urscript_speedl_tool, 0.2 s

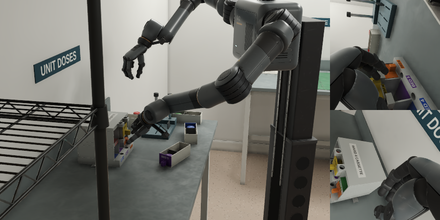R -133 460 1877, 0 100 1, -85 0 -52, 16, tips 17 30 123, 25 63 124, 6 63 124, -13 41 66. L -128 660 1646, -67 73 15, -21 1 -98, 72, tips 17 -2 124, 28 -91 125, 6 -91 125, -13 -40 66. Base. Camera 771, 0 31 95, 100 0 0

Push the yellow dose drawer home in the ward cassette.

speedl(in_tool([0.000, 0.000, 0.000, 0.00, 0.00, 0.00]), a=5) # right
rq_move(212) # right
set_thumb([0.000, 0.000, 0.000]) # right
set_index([0.000, 0.000, 0.000]) # right
set_middle([0.000, 0.000, 0.000]) # right
set_ring([0.000, 0.000, 0.000]) # right
speedl(in_tool([-0.008, -0.001, 0.008, 0.00, 0.00, 0.00]), a=5) # left
rq_move(61) # left
set_thumb([0.000, 0.000, 0.000]) # left
set_index([0.000, 0.000, 0.000]) # left
set_middle([0.000, 0.000, 0.000]) # left
set_ring([0.000, 0.000, 0.000]) # left
set_base([0.000, 0.000, 0.00])
